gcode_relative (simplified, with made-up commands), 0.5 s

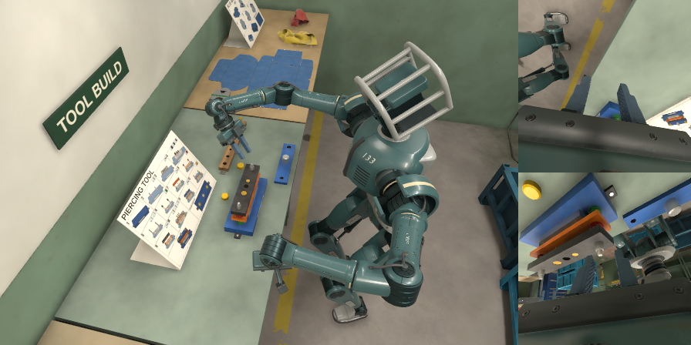R 503 -181 176, -46 39 -80, -65 -76 0, 32. L 469 296 142, -2 -26 -97, 100 -8 0, 42. Base. Camera 553 790 1122, -7 -67 -74, -99 12 -2

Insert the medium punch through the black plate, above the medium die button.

T1 G91 G1 X-3.2 Y-118.0 Z-19.7 A-7.6 B-9.2 C19.7 S31.5
